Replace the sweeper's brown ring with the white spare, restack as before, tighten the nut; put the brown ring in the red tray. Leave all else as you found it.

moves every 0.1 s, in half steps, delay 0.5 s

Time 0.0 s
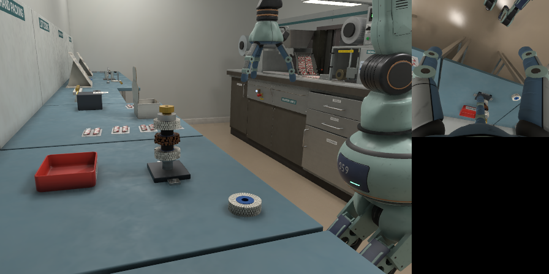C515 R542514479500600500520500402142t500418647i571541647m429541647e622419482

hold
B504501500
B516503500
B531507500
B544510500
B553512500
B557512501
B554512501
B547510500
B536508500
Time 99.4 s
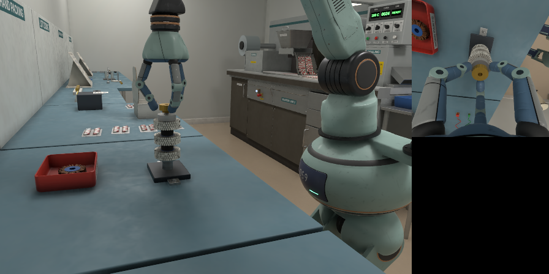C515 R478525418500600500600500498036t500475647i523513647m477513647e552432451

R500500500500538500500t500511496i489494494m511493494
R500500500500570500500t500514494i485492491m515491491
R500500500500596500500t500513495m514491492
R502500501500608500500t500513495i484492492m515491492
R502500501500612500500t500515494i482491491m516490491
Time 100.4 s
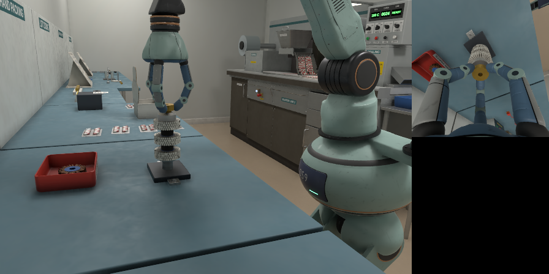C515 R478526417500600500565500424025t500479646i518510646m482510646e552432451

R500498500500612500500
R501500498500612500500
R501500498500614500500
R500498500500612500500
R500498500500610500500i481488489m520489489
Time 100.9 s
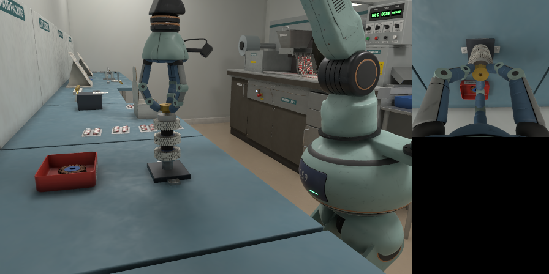C515 R478526418500600500468500405024t500480646i517510646m482510646e552432451

R500500500500612500500
R500500500499612502500
R500498500499612502500
R500498500500614500500
R500500500500610500500
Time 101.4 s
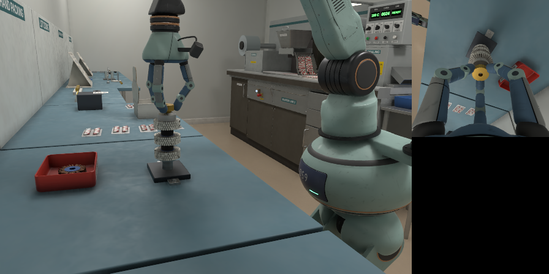C515 R478526418500600500402500480024t500480646i517510646m482510646e551432451

R500500500500610500500
R500498500500610500500
R500500500500612500500
R500500500500612500500
R500498500500612500500
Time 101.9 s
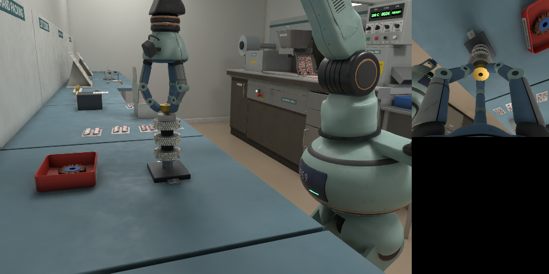C515 R478526418500600500434500575024t500480646i518510646m483510646e552432451

R500498500501612498500
R500500500501604498500
R499500502502568501500
R500498500502524501500
hold
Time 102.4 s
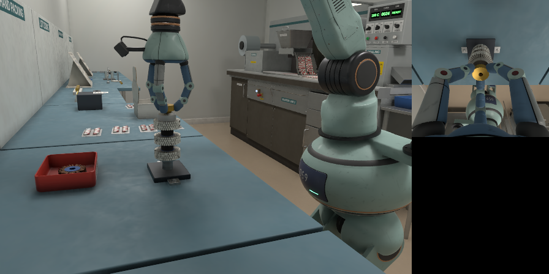C515 R478526417500600499530501595024t500480646i518510646m483510646e552432451

Rt500514494i482490490m516490491
Rt500511495i485492492m513492493
hold
hold
R499498502
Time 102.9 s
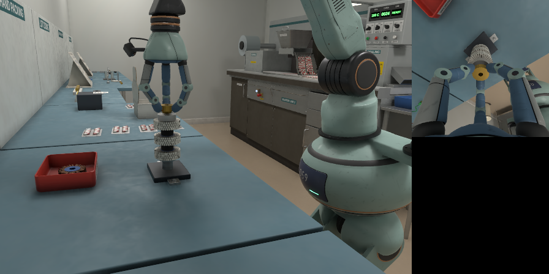C515 R478526417500600500579500561024t500480646i518510646m483510646e552432451

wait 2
Rt500506498i493495497m507496497
R500498500500496500500t500499500i500499500m501500500
R500498500500478500500t500498500i502501500m498501500
R500498500500454500500t500496500i504502500m497502500
R500500500500424500500t500495500i505503500m496503500
R500500500500402500500t500495500m496503500
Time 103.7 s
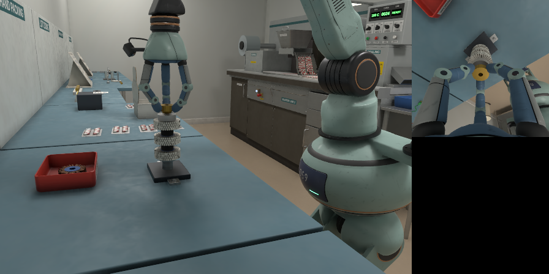C515 R478526417500600500579500561025t500480646i518511646m482510646e552432451

R502500501500392500500i503501500m497502500
R500500500498390499500m499501500
R500500500498390499500
R500500500500388500500
R500500500500390500500
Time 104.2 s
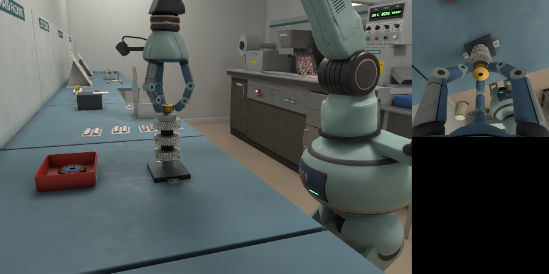C515 R478525417500600500546500589035t500475647i522513647m478513647e552432451

R500500500500390500500
R500500500500390500500
R500500500500388500500
R500500500500388500500
R500500500500390500500
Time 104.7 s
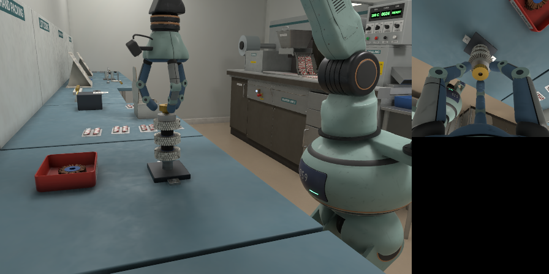C515 R478525417500600500447500585039t500472647i524514647m476514647e552432451

R500500500500386500500
R500500500500390500500
R500500500500388500500
R500500500500388500500
R500500500500390500500
